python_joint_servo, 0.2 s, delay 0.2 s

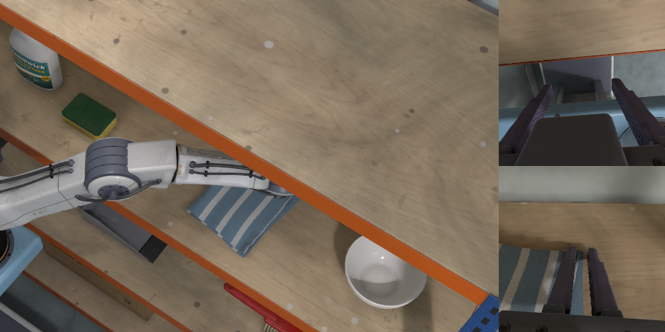R joints 52 51 53 47 48 110, 813 -658 1014, 76 -9 -65, -12 -99 0, 15. L joints -57 0 127 0 54 57, 436 -57 971, 0 0 -100, 0 -100 0, 80. Torso joints 630. Camera -61 -917 2434, 46 23 -86, 55 -84 7
right.servo_j([0.912, 0.895, 0.919, 0.827, 0.830, 1.925])
right.gripper.move(0.015)
left.servo_j([-0.999, -0.008, 2.216, 0.000, 0.934, 0.998])
left.gripper.move(0.080)
torso.move(0.630)

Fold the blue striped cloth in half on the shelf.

right.servo_j([0.914, 0.877, 0.936, 0.827, 0.820, 1.934])
